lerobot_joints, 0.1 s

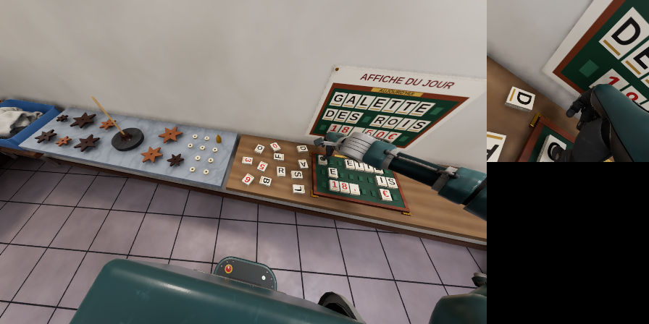R joints 81 58 -104 100 37 -44 70, 608 -232 924, 13 0 -99, 99 1 13, 30, tips 14 16 124, 15 79 125, 6 43 74, -10 41 66, -21 39 59. Torso joints 755. Base. Camera 118 12 1465, 56 12 -82, 21 -98 0
{"j1.pos": 81.2, "j2.pos": 57.6, "j3.pos": -104.5, "j4.pos": 99.9, "j5.pos": 36.7, "j6.pos": -43.7, "j7.pos": 70.0, "grip.pos": 31, "thumb_x.pos": 13.9, "thumb_y.pos": 16.4, "thumb_z.pos": 123.9, "index_x.pos": 14.6, "index_y.pos": 79.4, "index_z.pos": 125.3, "middle_x.pos": 6.2, "middle_y.pos": 43.4, "middle_z.pos": 74.2, "ring_x.pos": -9.7, "ring_y.pos": 40.7, "ring_z.pos": 65.7, "little_x.pos": -21.0, "little_y.pos": 39.2, "little_z.pos": 59.3, "t1.pos": 754.7, "forward.pos": 0.0, "left.pos": 0.0, "turn_left.pos": 0.0}

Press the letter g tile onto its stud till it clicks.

{"j1.pos": 82.0, "j2.pos": 58.7, "j3.pos": -103.7, "j4.pos": 102.4, "j5.pos": 36.8, "j6.pos": -45.0, "j7.pos": 69.0, "grip.pos": 35, "thumb_x.pos": 17.1, "thumb_y.pos": 12.4, "thumb_z.pos": 125.1, "index_x.pos": 14.6, "index_y.pos": 79.6, "index_z.pos": 125.3, "middle_x.pos": 6.3, "middle_y.pos": 43.5, "middle_z.pos": 74.4, "ring_x.pos": -9.7, "ring_y.pos": 40.8, "ring_z.pos": 65.3, "little_x.pos": -21.5, "little_y.pos": 39.1, "little_z.pos": 59.4, "t1.pos": 754.1, "forward.pos": 0.2, "left.pos": -0.1, "turn_left.pos": 0.0}
